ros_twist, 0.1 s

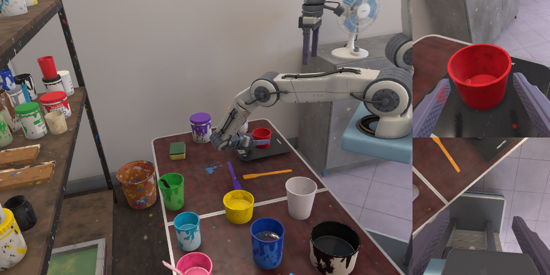R 556 -46 1102, 0 0 -100, 0 -100 0, 80. L 748 -31 741, -20 -89 -41, -98 22 0, 80. Camera 209 1105 1478, 50 -71 -50, -84 -53 -9

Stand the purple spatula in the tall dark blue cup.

right_twist: {linear: {x: 0.000, y: 0.000, z: 0.000}, angular: {x: 0.00, y: 0.00, z: 0.00}}
right_gripper: {position: 0.080}
left_twist: {linear: {x: 0.019, y: 0.086, z: 0.041}, angular: {x: 0.69, y: 0.49, z: 0.09}}
left_gripper: {position: 0.080}
